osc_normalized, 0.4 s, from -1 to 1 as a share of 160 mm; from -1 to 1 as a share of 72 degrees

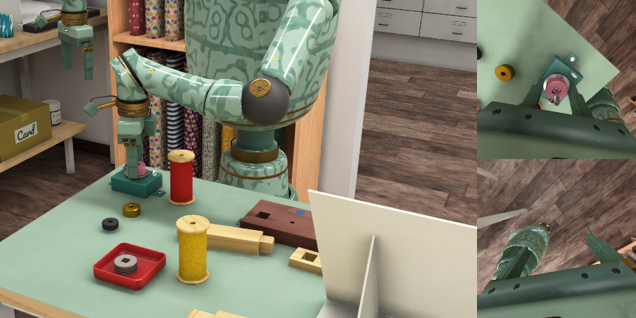R 295 -383 939, 0 0 -100, 0 -100 0, 110. L 397 71 852, 0 0 -100, -66 -75 0, 48. Base. Camera 1044 1181 1432, -59 -70 -40, -77 63 3

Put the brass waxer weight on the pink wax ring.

[0.000, 0.000, 0.000, 0.000, 0.000, 0.000, -1.00, -0.005, 0.002, 0.165, 0.000, 0.000, 0.000, 0.13, 0.000, 0.000, 0.000]
